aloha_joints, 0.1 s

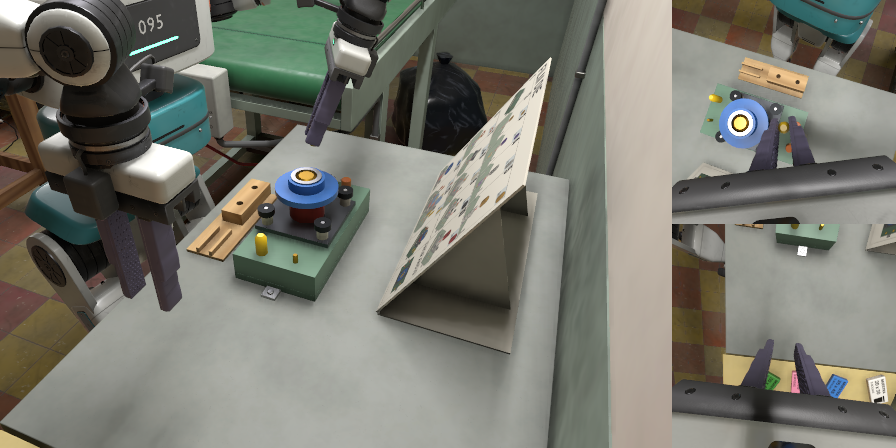R joints 133 51 -124 93 -65 91 114, 469 -321 187, 0 0 -100, 99 17 0, 35. L joints 103 34 -88 96 -58 94 -78, 390 91 163, -28 -20 -94, -60 80 1, 17. Torso joints 328. Base. Camera 836 -555 577, -42 68 -61, 84 54 2
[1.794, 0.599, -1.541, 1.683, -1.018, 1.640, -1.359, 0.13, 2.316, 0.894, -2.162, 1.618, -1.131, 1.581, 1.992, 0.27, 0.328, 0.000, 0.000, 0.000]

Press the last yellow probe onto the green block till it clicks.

[1.815, 0.480, -1.538, 1.576, -1.024, 1.587, -1.200, 0.00, 2.316, 0.895, -2.162, 1.617, -1.130, 1.581, 1.991, 0.27, 0.328, 0.000, 0.000, 0.000]
